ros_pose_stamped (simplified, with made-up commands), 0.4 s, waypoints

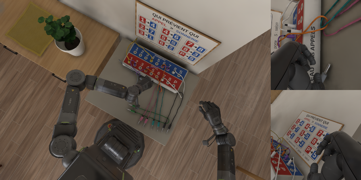R 611 -173 197, 34 72 -60, 25 55 80, 10, tips 17 29 106, 18 65 108, 6 43 74, -10 41 66, -21 39 60. L 546 161 37, 32 42 -85, -79 61 0, 11, tips 17 -29 106, 17 -65 108, 6 -44 74, -9 -40 66, -21 -39 59. Base. Camera 339 71 1050, 12 10 -99, 64 -77 0
right_pose: {position: {x: 0.6110, y: -0.1728, z: 0.1972}, orientation: {x: 0.190, y: 0.875, z: 0.435, w: 0.097}}
right_gripper: {position: 0.0104}
right_thumb: {thumb_x: 0.0173, thumb_y: 0.0286, thumb_z: 0.1061}
right_index: {index_x: 0.0177, index_y: 0.0649, index_z: 0.1079}
right_middle: {middle_x: 0.0058, middle_y: 0.0431, middle_z: 0.0741}
right_ring: {ring_x: -0.0100, ring_y: 0.0407, ring_z: 0.0656}
right_little: {little_x: -0.0210, little_y: 0.0393, little_z: 0.0596}
left_pose: {position: {x: 0.5455, y: 0.1609, z: 0.0366}, orientation: {x: -0.424, y: 0.862, z: 0.123, w: 0.247}}
left_gripper: {position: 0.0109}
left_thumb: {thumb_x: 0.0175, thumb_y: -0.0286, thumb_z: 0.1064}
left_index: {index_x: 0.0174, index_y: -0.0654, index_z: 0.1076}
left_middle: {middle_x: 0.0065, middle_y: -0.0435, middle_z: 0.0743}
left_ring: {ring_x: -0.0095, ring_y: -0.0402, ring_z: 0.0657}
left_little: {little_x: -0.0209, little_y: -0.0393, little_z: 0.0594}
base: {forward: 0.0000, left: 0.0000, turn_left: 0.000}

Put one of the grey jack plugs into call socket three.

right_pose: {position: {x: 0.6109, y: -0.1728, z: 0.1970}, orientation: {x: 0.190, y: 0.875, z: 0.435, w: 0.097}}
right_gripper: {position: 0.0106}
right_thumb: {thumb_x: 0.0173, thumb_y: 0.0286, thumb_z: 0.1060}
right_index: {index_x: 0.0169, index_y: 0.0648, index_z: 0.1078}
right_middle: {middle_x: 0.0057, middle_y: 0.0432, middle_z: 0.0743}
right_ring: {ring_x: -0.0100, ring_y: 0.0410, ring_z: 0.0653}
right_little: {little_x: -0.0215, little_y: 0.0393, little_z: 0.0591}
left_pose: {position: {x: 0.5523, y: 0.1702, z: -0.0012}, orientation: {x: -0.437, y: 0.856, z: 0.128, w: 0.245}}
left_gripper: {position: 0.0110}
left_thumb: {thumb_x: 0.0174, thumb_y: -0.0284, thumb_z: 0.1064}
left_index: {index_x: 0.0171, index_y: -0.0652, index_z: 0.1075}
left_middle: {middle_x: 0.0065, middle_y: -0.0437, middle_z: 0.0741}
left_ring: {ring_x: -0.0104, ring_y: -0.0399, ring_z: 0.0662}
left_little: {little_x: -0.0211, little_y: -0.0397, little_z: 0.0591}
base: {forward: 0.0001, left: -0.0001, turn_left: 0.000}
